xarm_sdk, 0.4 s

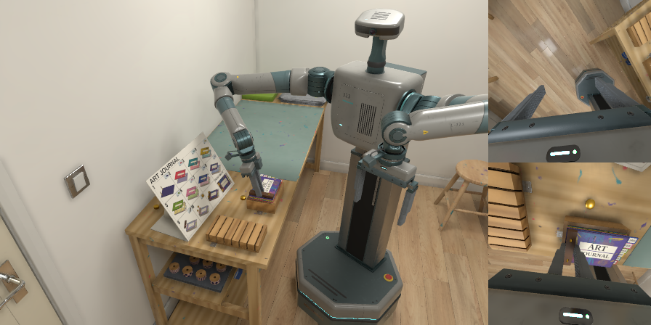R 445 -226 91, -13 23 -97, -87 -49 0, 21. L 473 311 349, 0 0 -100, 0 -100 0, 128. Base. Camera 1237 648 1013, -53 -65 -55, -76 65 -4
right.set_servo_cartesian([445.5, -225.8, 91.2, 180.0, 15.1, -60.6])
right.set_gripper_position(139)
left.set_servo_cartesian([472.8, 311.2, 349.2, 179.9, 0.1, 0.0])
left.set_gripper_position(850)
base.move(0.0, 0.0, 0.0)

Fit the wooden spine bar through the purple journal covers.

right.set_servo_cartesian([445.3, -225.9, 91.3, 179.9, 15.1, -60.6])
right.set_gripper_position(278)
left.set_servo_cartesian([472.6, 311.1, 349.3, 179.9, 0.1, 0.0])
base.move(-0.1, 0.0, 0.0)
